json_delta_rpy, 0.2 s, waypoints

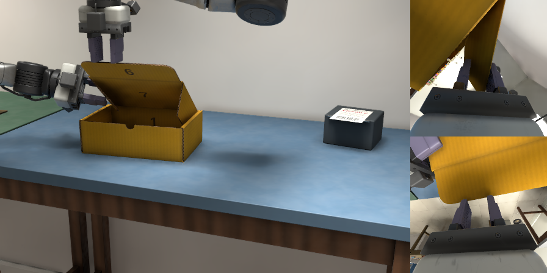R 281 32 236, 0 0 -100, 5 -100 0, 35. L 375 101 133, 30 -94 -18, 58 3 82, 32. Base. Camera -712 -551 413, 90 33 -30, 34 -94 0

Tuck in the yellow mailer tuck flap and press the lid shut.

{"right": {"position": {"x": 0.0, "y": 0.0, "z": -4.5}, "rotation": {"roll": 0.1, "pitch": 0.1, "yaw": 0.0}, "grip": 0.75}, "left": {"position": {"x": 2.4, "y": 0.3, "z": 3.5}, "rotation": {"roll": 0.1, "pitch": -0.1, "yaw": 0.0}, "grip": 0.25}, "base": {"forward": 0.0, "left": -0.1, "turn_left": 0.0}}
